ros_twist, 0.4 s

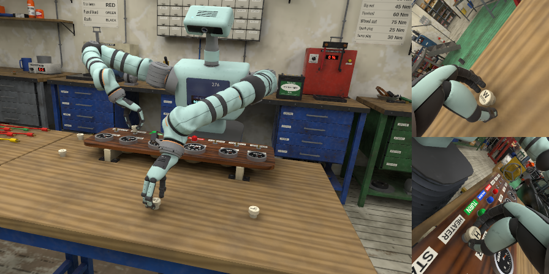R 338 -245 91, -4 3 -100, -3 100 3, 18, tips 12 24 104, 20 56 105, 5 54 104. L 718 -8 24, 0 0 -100, -99 17 0, 41, tips 13 -13 105, 20 -66 105, 5 -66 105. Base. Camera 1295 215 390, -94 -17 -30, -20 98 6

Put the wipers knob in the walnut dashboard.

right_twist: {linear: {x: -0.001, y: 0.001, z: -0.012}, angular: {x: 0.00, y: 0.00, z: 0.00}}
right_gripper: {position: 0.003}
right_thumb: {thumb_x: 0.000, thumb_y: 0.000, thumb_z: 0.000}
right_index: {index_x: 0.000, index_y: 0.000, index_z: 0.000}
right_middle: {middle_x: 0.000, middle_y: 0.000, middle_z: 0.000}
left_twist: {linear: {x: 0.000, y: 0.000, z: -0.002}, angular: {x: 0.00, y: 0.00, z: 0.00}}
left_gripper: {position: 0.042}
left_thumb: {thumb_x: 0.000, thumb_y: 0.000, thumb_z: 0.000}
left_index: {index_x: 0.000, index_y: 0.000, index_z: 0.000}
left_middle: {middle_x: 0.000, middle_y: 0.000, middle_z: 0.000}
cmd_vel: {linear: {x: 0.000, y: 0.000}, angular: {z: 0.000}}
